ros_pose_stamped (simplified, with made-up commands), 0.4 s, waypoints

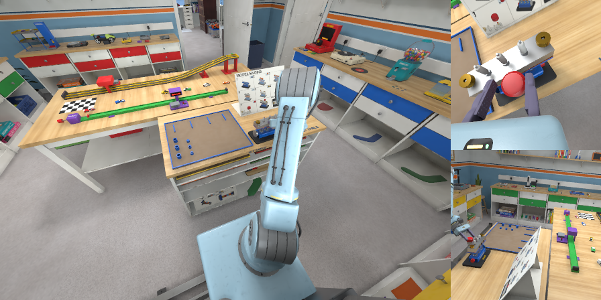R 565 -387 147, 80 -24 -55, -28 -96 0, 51. Base. Camera 14 156 694, 62 -24 -75, -35 -93 0
pose: {position: {x: 0.5650, y: -0.3872, z: 0.1465}, orientation: {x: 0.872, y: -0.127, z: 0.469, w: 0.068}}
gripper: {position: 0.0508}
base: {forward: 0.0000, left: 0.0000, turn_left: 0.000}

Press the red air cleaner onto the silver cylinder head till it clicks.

pose: {position: {x: 0.5379, y: -0.3668, z: 0.2020}, orientation: {x: 0.873, y: -0.126, z: 0.465, w: 0.068}}
gripper: {position: 0.0598}
base: {forward: 0.0000, left: -0.0001, turn_left: 0.000}
